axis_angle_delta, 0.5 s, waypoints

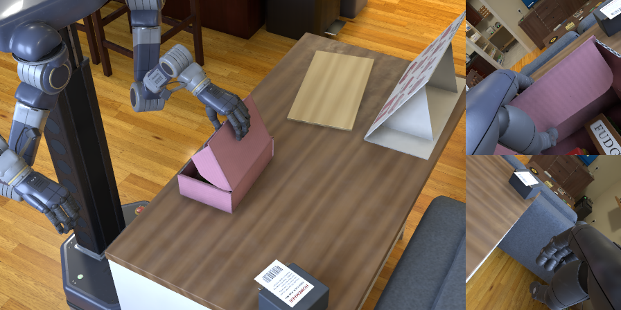R 327 -467 194, 17 2 -98, 98 9 17, 24, tips 15 28 124, 21 66 126, 4 66 125, -13 67 122, -27 69 109. L 482 -4 161, 30 -2 -96, -95 5 -30, 37, tips 15 -25 124, 21 -78 125, 4 -77 125, -13 -76 121, -28 -74 109. Base. Camera 1216 -1128 1320, -40 62 -68, 86 51 -4

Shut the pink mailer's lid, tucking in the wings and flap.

right position: 0.0 0.0 0.0; gripper: 3.7; thumb: 0.0 -0.7 0.0; index: 0.0 0.7 0.0; middle: 0.0 0.7 0.0; ring: 0.0 0.7 0.0; little: 0.0 0.7 0.0
left position: 0.3 0.0 -0.1; rotation: 0.07 0.89 0.45 1.1; gripper: 3.3; thumb: 0.0 -0.2 0.0; index: 0.0 0.2 0.0; middle: 0.0 0.2 0.0; ring: 0.0 0.2 0.0; little: 0.0 0.0 0.0
base: 0.0 0.0 0.0
